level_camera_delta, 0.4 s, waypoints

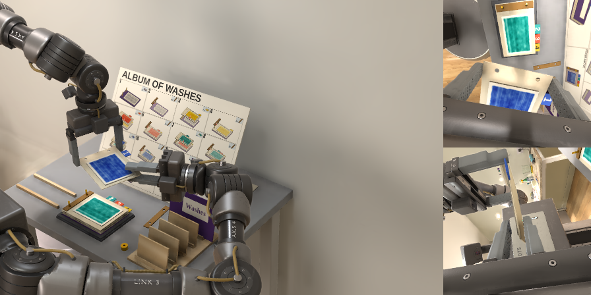R -220 924 1326, -98 0 21, 0 100 1, 20. L -307 918 1398, 0 100 0, 83 0 55, 99. Camera 1136, -1 54 84, 100 2 0

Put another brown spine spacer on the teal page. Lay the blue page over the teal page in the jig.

R595519497530490468500 L446579550500478500497
